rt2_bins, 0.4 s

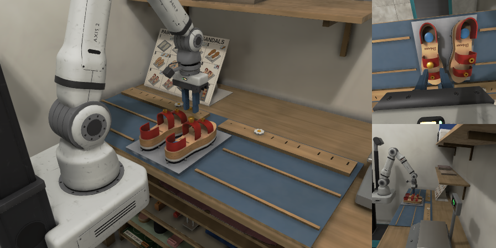R 444 -31 924, 0 0 -100, 5 100 0, 29. Base. Camera -320 -633 1390, 68 56 -48, 62 -78 -3

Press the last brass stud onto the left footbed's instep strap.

0 174 166 108 128 128 128 189 128 128 128
